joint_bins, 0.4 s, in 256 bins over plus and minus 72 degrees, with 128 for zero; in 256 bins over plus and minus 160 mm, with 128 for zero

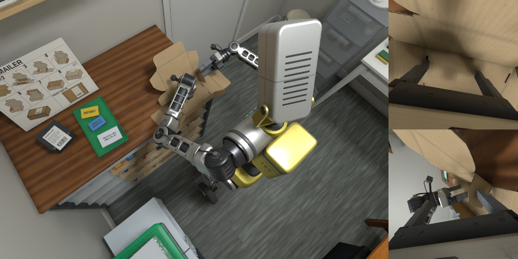R joints 27 35 -24 85 109 -69 5, 483 -119 971, 13 94 -31, 13 -32 -94, 110. L joints 54 14 -70 86 47 -92 61, 464 27 876, 15 0 -99, -3 -100 0, 110. Torso joints 473. Base. Camera 26 400 1921, 23 -26 -94, -66 -75 5

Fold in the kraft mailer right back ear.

128 116 128 117 132 130 116 255 128 128 128 128 128 128 128 255 128 128 128 128
